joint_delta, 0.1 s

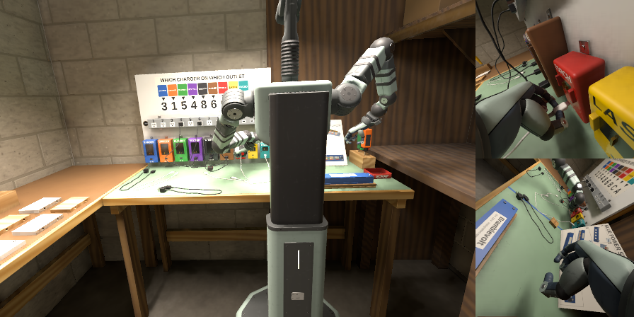R joints 152 35 -46 117 -37 -34 -104, 333 -380 173, 0 0 -100, 42 91 0, 14, tips 14 21 90, 14 58 91, 5 37 62, -9 33 55. L joints 41 22 132 82 32 102 -18, 587 223 59, 49 6 -87, 0 -100 -6, 3, tips 16 -27 91, 16 -47 92, 5 -38 53, -8 -37 47. Torso joints 829. Base. Camera -905 160 447, 97 5 -25, 4 -100 -5

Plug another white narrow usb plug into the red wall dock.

R500500500500500500500501t500499500i500499500m500500500r500500500 L505496495491499497501497t501488494i502511493m500500500r500500500 B500500500
